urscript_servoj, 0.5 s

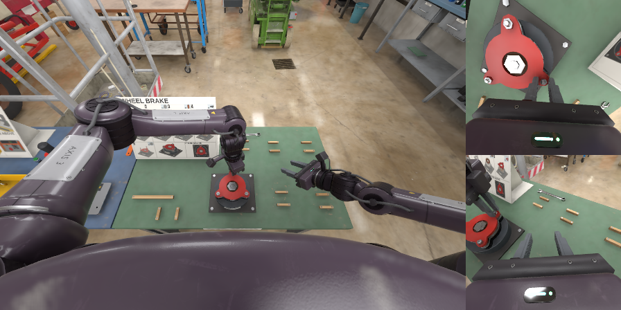R joints 77 87 -128 123 8 -6 -117, 433 -227 137, 64 50 -59, 61 -79 0, 46. L joints 80 11 -103 85 -74 -9 100, 442 0 88, 0 0 -100, 90 44 0, 20. Torso joints 890. Base. Head 0 57. Camera 125 -3 707, 54 0 -84, 0 -100 0
servoj([1.3508, 1.5124, -2.2253, 2.1517, 0.1327, -0.1076, -2.0474]) # right
rq_move(148) # right
servoj([1.3941, 0.1960, -1.8021, 1.4783, -1.2903, -0.1520, 1.7422]) # left
rq_move(208) # left
set_torso([0.890])
set_base([0.000, 0.000, 0.0000])
set_head([-0.0010, 0.9987])

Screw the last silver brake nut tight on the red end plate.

servoj([1.3508, 1.5112, -2.2255, 2.1505, 0.1332, -0.1074, -2.0466]) # right
servoj([1.3941, 0.1936, -1.8022, 1.4718, -1.2909, -0.1494, 2.1293]) # left
rq_move(254) # left
